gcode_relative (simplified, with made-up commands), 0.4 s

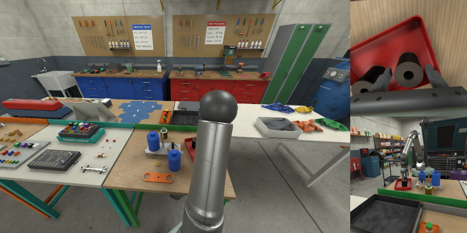R 353 -341 71, 0 0 -100, -79 61 0, 74. Base. Camera 7 101 694, 70 -46 -55, -54 -84 0

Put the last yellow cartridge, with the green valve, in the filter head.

G91 G1 X0.8 Y0.8 Z21.7
